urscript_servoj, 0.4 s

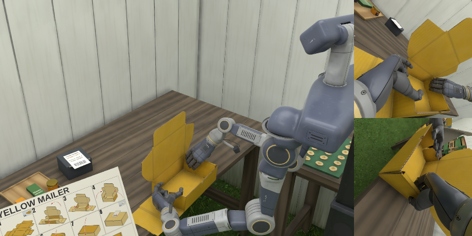R joints -31 23 24 76 19 -68 -98, 548 -32 843, 50 -12 -86, 2 99 -13, 15, tips 13 35 122, 21 65 124, 4 64 124, -12 64 121, -27 67 109. L joints 14 10 21 59 89 -72 -22, 512 194 879, 24 -97 -5, -97 -24 4, 51, tips 16 0 121, 14 -88 125, 6 -44 75, -10 -40 66, -22 -39 60. Torso joints 649. Base. Camera -274 1141 1904, 54 -68 -50, -78 -62 0
servoj([-0.5394, 0.4080, 0.4269, 1.3180, 0.3327, -1.1903, -1.7047]) # right
rq_move(216) # right
set_thumb([0.013, 0.035, 0.122]) # right
set_index([0.021, 0.065, 0.124]) # right
set_middle([0.004, 0.064, 0.124]) # right
set_ring([-0.012, 0.064, 0.121]) # right
set_little([-0.027, 0.067, 0.109]) # right
servoj([0.2397, 0.1748, 0.3724, 1.0269, 1.5603, -1.2646, -0.3780]) # left
rq_move(120) # left
set_thumb([0.016, 0.000, 0.121]) # left
set_index([0.014, -0.088, 0.125]) # left
set_middle([0.006, -0.044, 0.075]) # left
set_ring([-0.010, -0.040, 0.066]) # left
set_little([-0.022, -0.039, 0.060]) # left
set_torso([0.649])
set_base([0.000, 0.000, 0.0000])

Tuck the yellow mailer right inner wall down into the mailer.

servoj([-0.5371, 0.4121, 0.4261, 1.2998, 0.3425, -1.1884, -1.7162]) # right
rq_move(255) # right
set_thumb([0.019, 0.060, 0.112]) # right
set_index([0.020, 0.051, 0.121]) # right
set_middle([0.004, 0.052, 0.121]) # right
set_ring([-0.012, 0.060, 0.121]) # right
set_little([-0.028, 0.062, 0.109]) # right
servoj([0.2447, 0.1822, 0.3778, 0.9739, 1.5687, -1.2775, -0.4229]) # left
rq_move(108) # left
set_thumb([-0.004, 0.003, 0.118]) # left
set_index([0.012, -0.092, 0.125]) # left
set_little([-0.021, -0.039, 0.060]) # left
set_torso([0.648])
set_base([0.000, 0.000, -0.0002])
